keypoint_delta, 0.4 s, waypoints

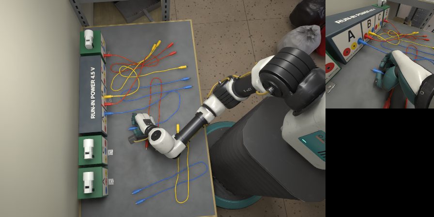R -126 1083 236, -46 88 -9, -18 0 98, 8, tips 18 30 106, 18 64 108, 6 43 74, -10 40 66, -21 39 59. Base. Camera 1094, 0 96 29, 100 0 0

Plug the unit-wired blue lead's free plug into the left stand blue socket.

R496518499500499496498499505t500500500i500500500m500500500r500500500l500500500 B500500500
